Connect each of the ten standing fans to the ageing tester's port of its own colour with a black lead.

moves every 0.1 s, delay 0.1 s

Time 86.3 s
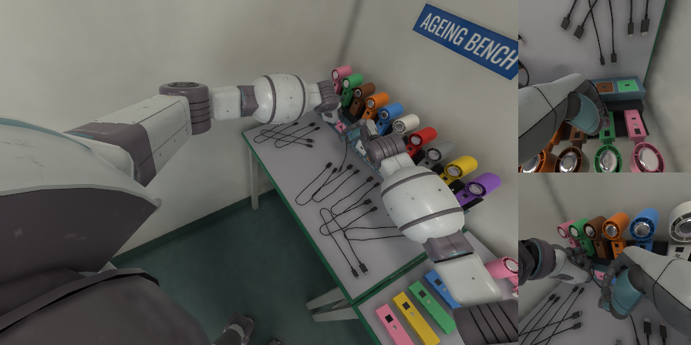C555 R582659407452571552573500568000t525547634i530562635m509556579e611624247 L585653448560511579490403521000t521452653i525432655m509445579e456592363

L500500500
L499500499
L498500498
hold
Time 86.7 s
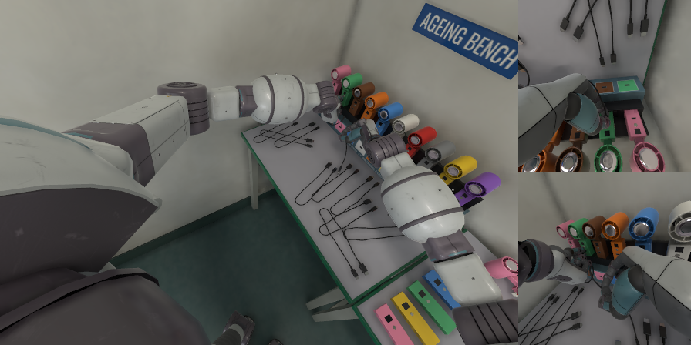C556 R582659407452571552573500568000t525547634i530562635m509556579e610624247 L585653447560511579490403521000t520452653i525431655m509445579e454592362

Lt504472488
hold
hold
hold
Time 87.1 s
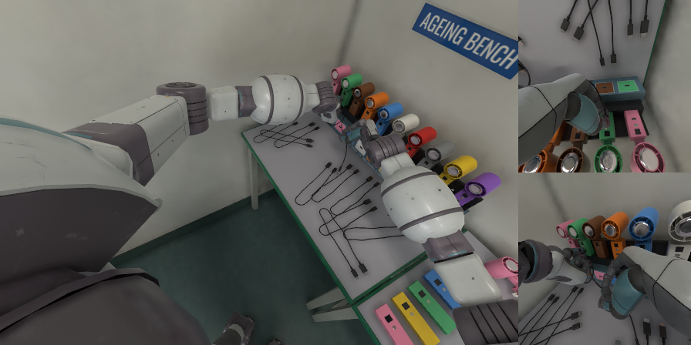C555 R582659407452571552573500568000t525547634i530562635m509556579e610624247 L584653447561511579490403521000t520452653i525431655m509445579e454592362

hold
hold
hold
hold
hold
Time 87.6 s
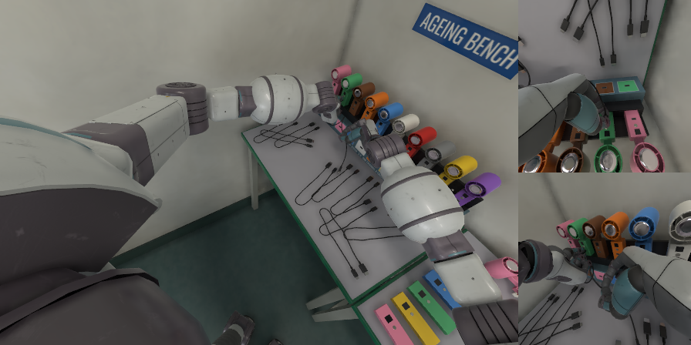C555 R582659407451571552573500568000t525547634i530562635m509556579e610624247 L584653447561511579490403521000t520452653i525431655m509445579e454592362

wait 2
L500500500t505474490i505527488
L501500500t504476491i504525489
L501500500t503484494i503517493m500500502
Lt502500499i500501498m500500507
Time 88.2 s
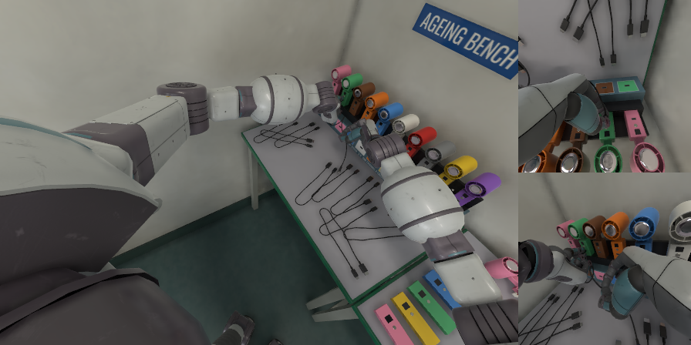C555 R582659407452571552573500568000t525547634i530562635m509556579e610624247 L585653447560511579490403521000t520452653i525431655m509445579e454592362

Lt501511500i498490499m500503511
Lt501512501i498488500m500501510
Lt501511501i498488501
Lt500504500i499496500
